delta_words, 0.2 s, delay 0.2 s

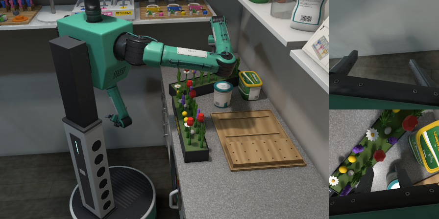R 307 780 1715, 12 99 12, 97 -9 -20, 46. L -396 1353 1864, -54 44 72, 75 64 16, 110. Base. Camera 1939, -1 56 83, 100 2 0

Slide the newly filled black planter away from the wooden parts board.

R right 28 down 11 near 1 tipaway 6 ccw 16 tipright 4 close 36 L right 0 B500500500
